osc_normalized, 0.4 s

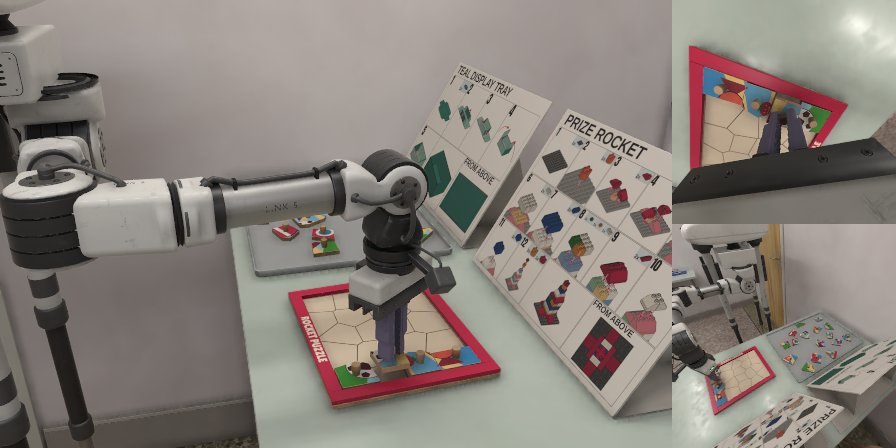R 662 -336 49, 0 -1 -100, -80 -61 0, 11. Base. Camera 472 -994 526, 17 90 -41, 98 -19 -2

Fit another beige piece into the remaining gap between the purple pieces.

[-0.001, -0.006, -0.091, 0.001, 0.000, 0.014, 1.00, 0.000, 0.000, 0.000]
